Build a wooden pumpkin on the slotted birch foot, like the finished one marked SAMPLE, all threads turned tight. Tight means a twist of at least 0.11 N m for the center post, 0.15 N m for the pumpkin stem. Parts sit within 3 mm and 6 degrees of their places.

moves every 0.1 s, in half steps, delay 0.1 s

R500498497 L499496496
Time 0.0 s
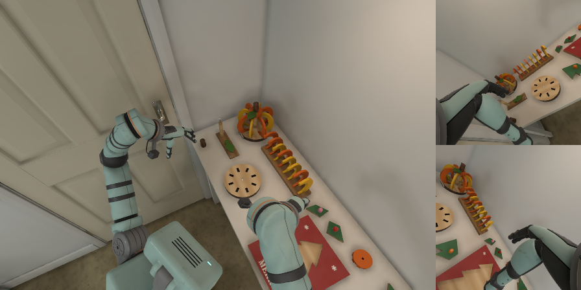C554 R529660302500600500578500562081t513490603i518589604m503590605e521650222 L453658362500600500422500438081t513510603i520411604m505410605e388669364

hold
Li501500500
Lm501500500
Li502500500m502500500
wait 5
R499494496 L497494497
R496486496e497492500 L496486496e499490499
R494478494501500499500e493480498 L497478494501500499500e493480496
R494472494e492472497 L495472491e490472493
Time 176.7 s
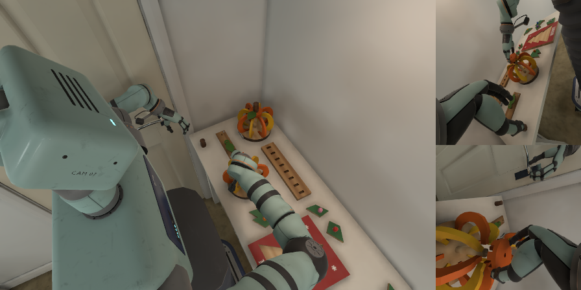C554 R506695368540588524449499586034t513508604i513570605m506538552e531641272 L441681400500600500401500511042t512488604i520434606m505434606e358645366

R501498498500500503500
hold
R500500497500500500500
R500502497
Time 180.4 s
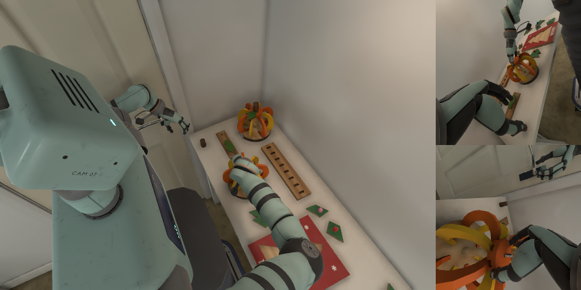C554 R506703368541588525448499585034t514507604i513569605m506538552e528645272 L441681400500600500401500511042t512488604i520434606m505434606e358645366

hold
Rt501520498i501481497 L521516506500496500500t500499500
Rt500508500i500492500 L542538515500490500500i500501500m500501500
Rt500499500i500501500 L563556524500482500500t500495500i500503500m500503499
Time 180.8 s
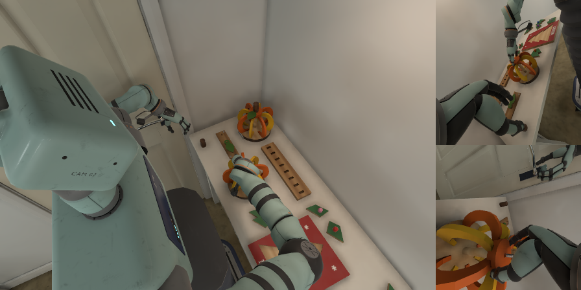C554 R506703368541588525448499585034t514507604i513570605m506538552e528645272 L444684402500600500400500509041t512488604i520434606m505434606e362649368

R501498498t500499500 L578570530500476500500t500498500i500501500m500501500e571576513
Rt500499500i500502500 L584576533503472500500e584582503
Rt500498500i500502500 L587576532503468500500t500501500e591576495
Rt500496500i500504500m500500501 L585576534501466498500e595568488
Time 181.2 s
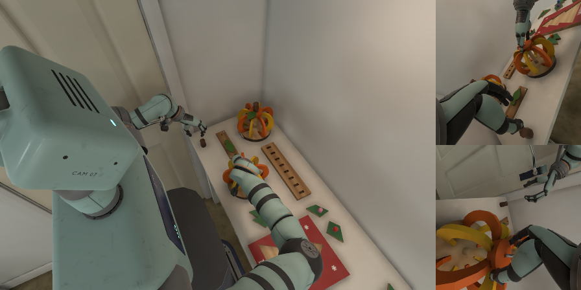C554 R506703368541588525448499585038t513505604i513572605m506538552e528645272 L461701409500600499401500490038t513485604i520435606m505435606e380665370

R500496497t500492500i500508500m500499504 L585578534501468498500e600560487
R498480499t500494500i500506500m500499505 L584578533503472500500e598550488
R502464497t500501500i500500499m500500505 L579572529503474500500e594538490
R519464482499498502500i500497500m500500505 L561554523503480500500e575524495
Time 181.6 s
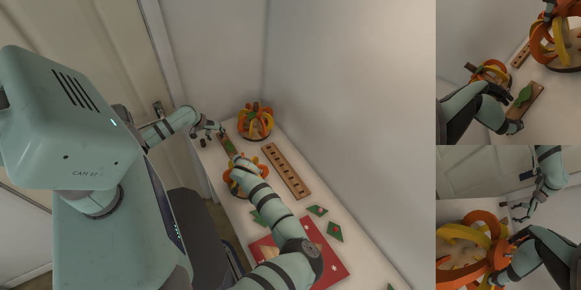C554 R506701368541588525448499585047t513498605i513579605m506537556e529643272 L480719417500600499405500468038t512486604i520435606m505435606e401676368

R540470465496496505500t499502500i500499500m500500505 L540536514503488500500e550514498
R563476443490490513500t499506500i500495500 L519518505e527508498
R580482423485484519500t500511500
R586492413481482524500t500510500i500495500e552412450 L500496497
